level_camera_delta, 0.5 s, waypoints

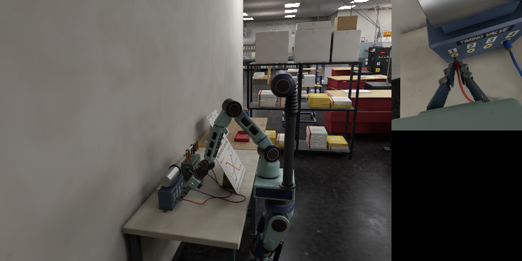R -121 881 1645, -57 80 17, 28 0 96, 15. Base. Camera 1819, -1 27 96, 100 4 0

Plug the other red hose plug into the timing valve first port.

R477498508501501503485 B500500500
